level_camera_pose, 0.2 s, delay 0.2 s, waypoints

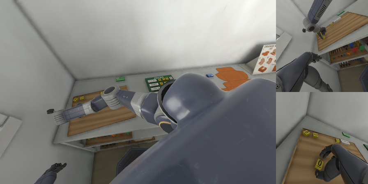R -433 664 313, -17 99 2, 12 0 99, 47, tips 15 16 124, 24 77 125, 6 78 125, -10 40 66, -22 39 59. L -324 553 -59, 0 100 0, 46 0 -89, 96, tips 15 12 123, 21 -106 124, 4 -106 125, -13 -107 122, -28 -104 102. Base. Head -47 52. Camera 706, 0 79 61, 100 0 0
R392666328483599502512500599047t500500500i500500500m500500500r500500500l500500500 L419638235500600500546500411096t500500500i500500500m500500500r500500500l500500500 B500500500 E500500

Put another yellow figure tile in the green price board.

R392667328483599501511501599034t500510500i500490500m500490500r500500499l501500499
